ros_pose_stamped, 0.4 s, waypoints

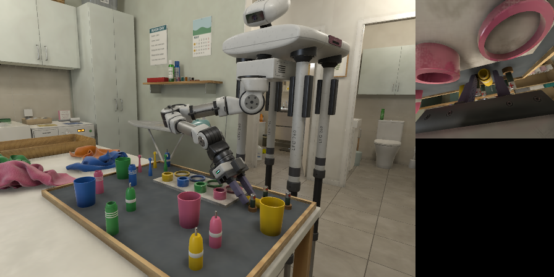R 544 242 34, -10 68 -73, -99 -14 1, 36. Base. Camera 1090 669 333, -65 -74 -17, -75 66 2
pose: {position: {x: 0.5439, y: 0.2424, z: 0.0345}, orientation: {x: -0.700, y: 0.611, z: 0.280, w: 0.240}}
gripper: {position: 0.0360}
base: {forward: 0.0000, left: 0.0000, turn_left: 0.000}

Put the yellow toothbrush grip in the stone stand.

pose: {position: {x: 0.5440, y: 0.2425, z: 0.0326}, orientation: {x: -0.700, y: 0.611, z: 0.279, w: 0.240}}
gripper: {position: 0.0000}
